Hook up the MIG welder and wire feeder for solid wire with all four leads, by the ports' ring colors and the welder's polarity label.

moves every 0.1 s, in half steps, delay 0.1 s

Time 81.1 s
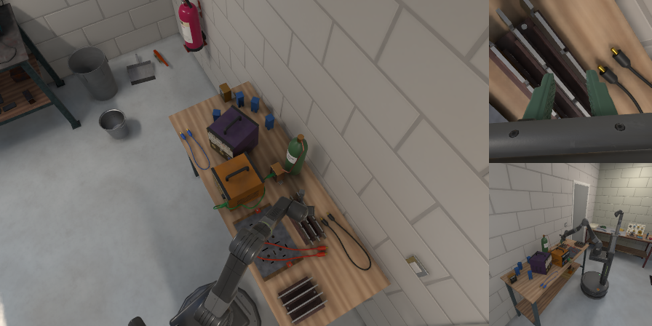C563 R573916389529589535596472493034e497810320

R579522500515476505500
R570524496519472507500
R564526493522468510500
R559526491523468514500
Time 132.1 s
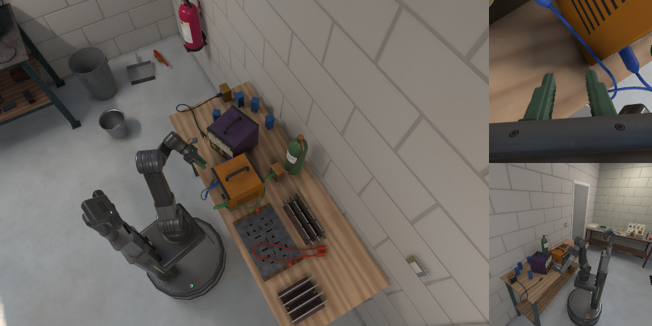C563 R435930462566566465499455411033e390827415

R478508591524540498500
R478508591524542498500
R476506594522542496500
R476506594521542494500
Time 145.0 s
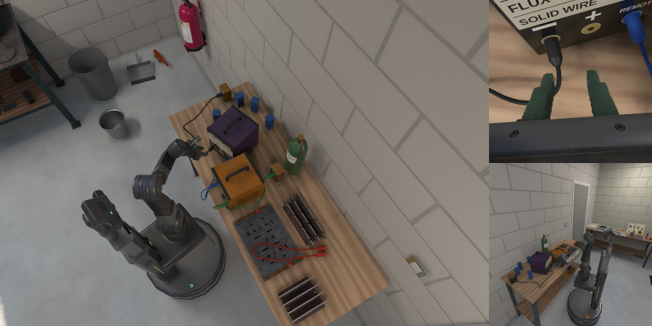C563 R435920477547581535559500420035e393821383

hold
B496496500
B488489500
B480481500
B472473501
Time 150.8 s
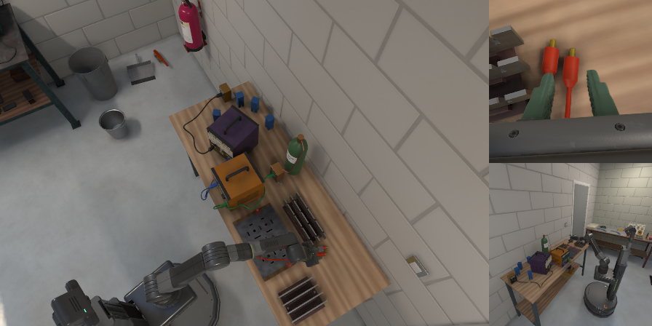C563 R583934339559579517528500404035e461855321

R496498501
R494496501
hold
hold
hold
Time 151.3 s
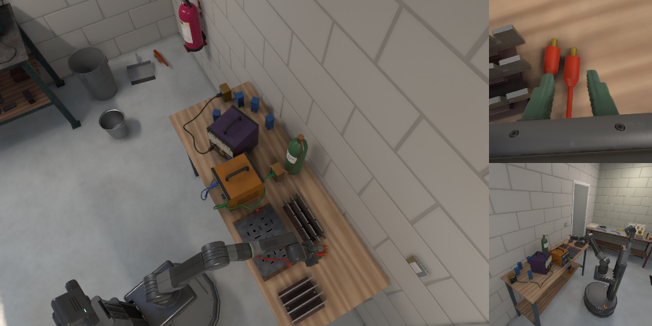C563 R582933339559579517528500404035e461855321

R502504502502504498500
R506510501502508498496
R513520502501514496500
R518526501501516494494
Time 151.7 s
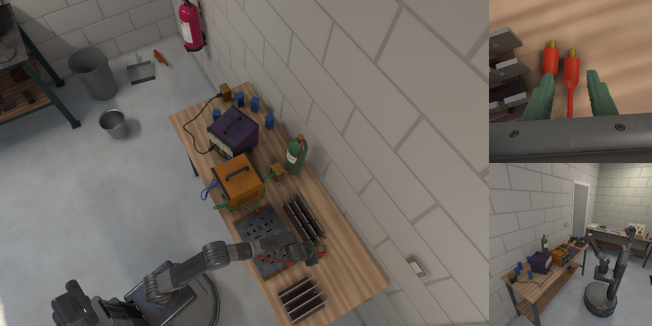C563 R584935339560578515524500403035e462856321

R518532501501516496500
R516534499501514496500
R510528500
R502522502500504500500
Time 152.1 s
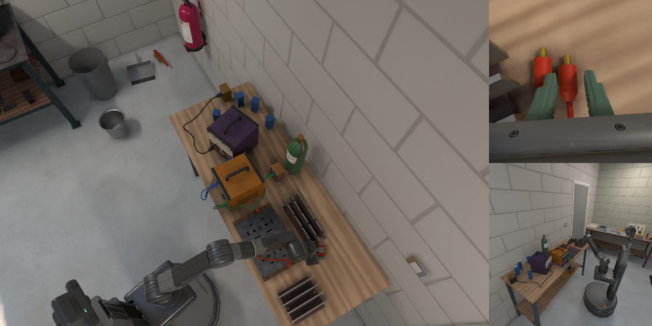C563 R588944339564576509514500401029e466862324

R500512500500502500500
R498508500
hold
R498500500
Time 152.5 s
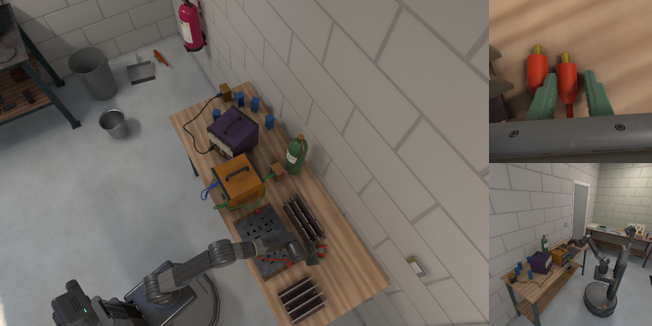C563 R588946339564576509513500401029e467863325

R498498500500500500471
hold
hold
hold
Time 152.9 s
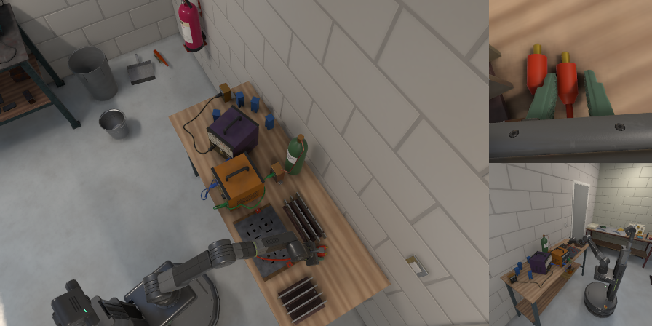C563 R588946339564577509513500401025e467863325

hold
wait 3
R498492500
R496484501
R494470501
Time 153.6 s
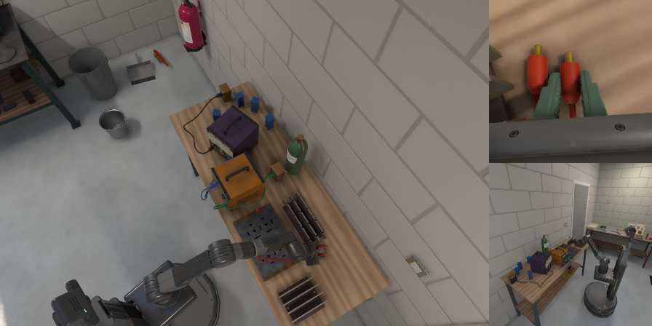C563 R588945339564577509513500401020e467863325

R490460500
R480444502
R470430503500498498500
R458416505
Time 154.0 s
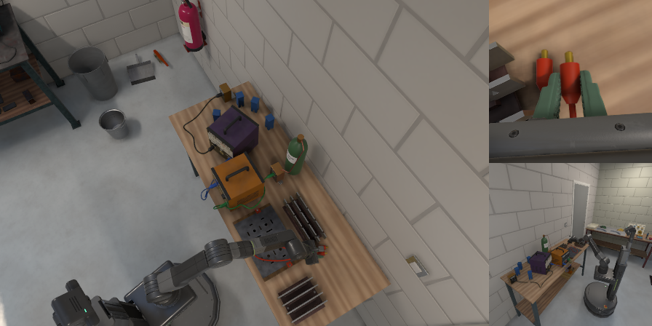C563 R586936339564576509513500401020e463859324

R448412505
R440406507
R436404505500498500500
R434402506
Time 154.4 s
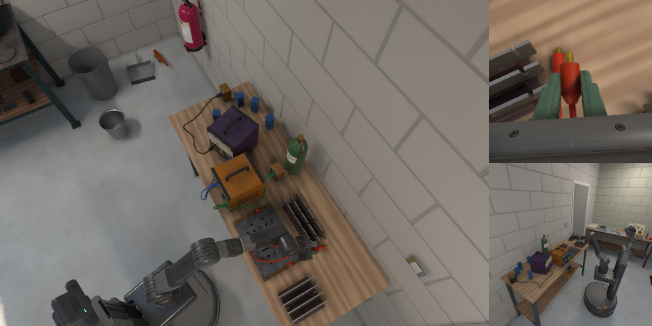C563 R575917341565576509514500401020e451847322

R434402508502498500500
R434402508
R434402506500498500500
R434402508
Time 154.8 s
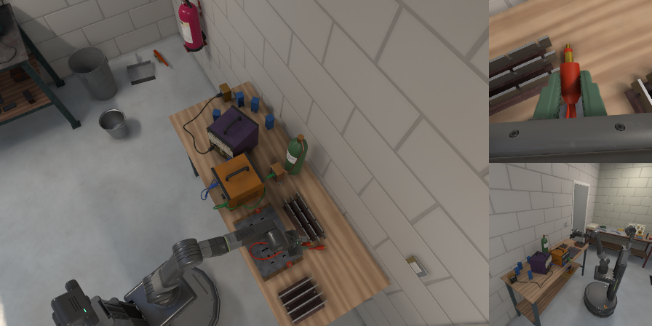C563 R559893342565575511516501401020e432834317

R433404510500498500500
R429408513500496500500
R426410515500494500500
R424414518502494500500
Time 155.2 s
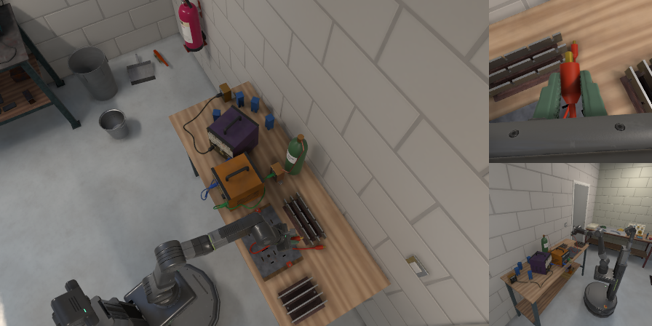C563 R547876344565575512518501402020e421829315

R421418522502494502500
R415424525500492502500
R414426530500490502500
R412428530502490502500
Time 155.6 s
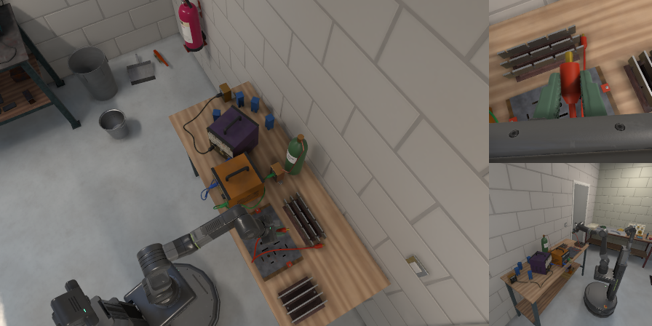C563 R529859349564575516523501403020e407824310

R412428530502492502500
R416432529500492502500
R424436528500492502500
R437446523500492502500
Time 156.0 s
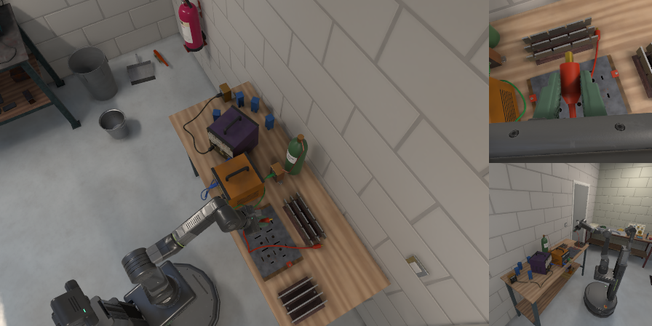C563 R511844355562576521529502404020e395822306

R448458517500494502500
R464472513500496502500
R477480508
R489490504502498502500
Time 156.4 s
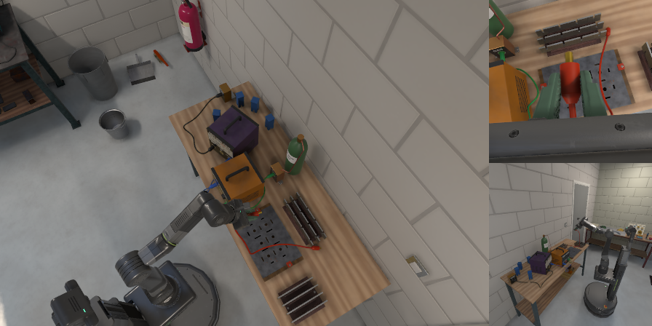C563 R502836359561576523532503405020e390821303

hold
hold
hold
hold
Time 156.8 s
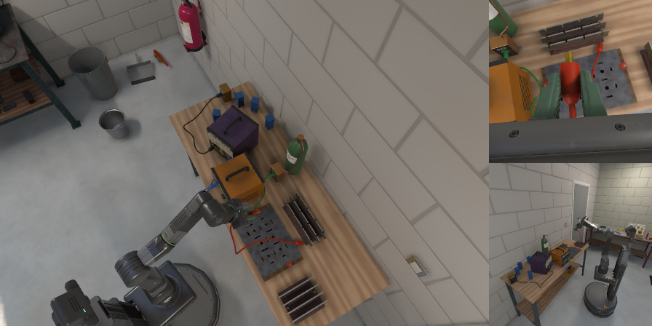C563 R501836359560576524533504406020e390821303

hold
R500500498
R502500498
hold
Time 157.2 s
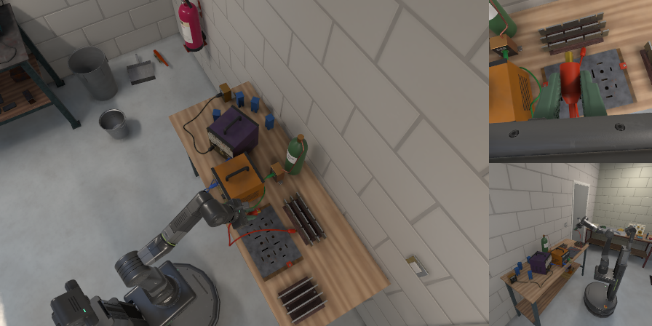C563 R501836359560576524533504406020e390821303

hold
hold
hold
R494506501
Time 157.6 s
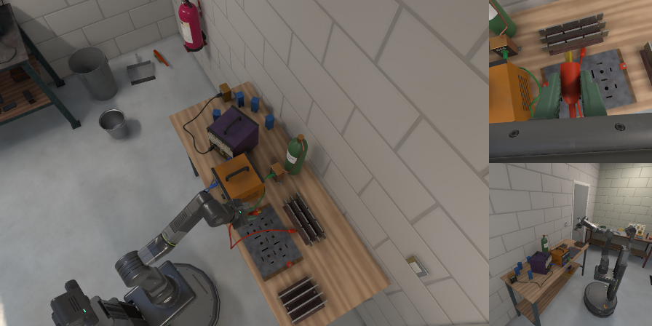C563 R501836359560576524533504406020e390821303

R491516504
R487530506
R483544509
R478558512502502500500
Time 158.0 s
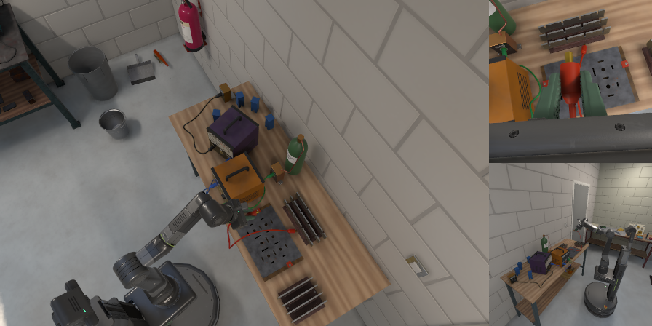C563 R499841360560576524533504406020e388821301

R472570515
R465578518502502500500
R459580521
R454576524502502500500
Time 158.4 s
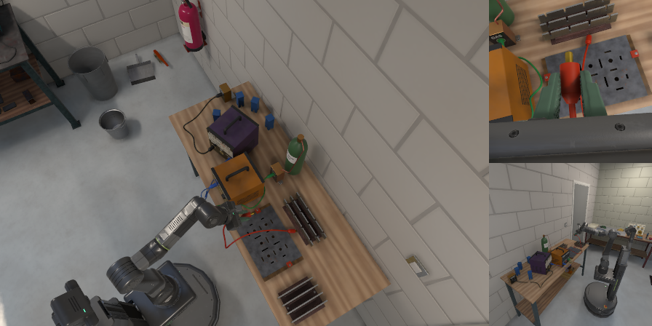C563 R493856364561575524531505405020e384821297

R448572529502502502500
R443566534502502502500
R440562537502502502500
R434558538502502502500
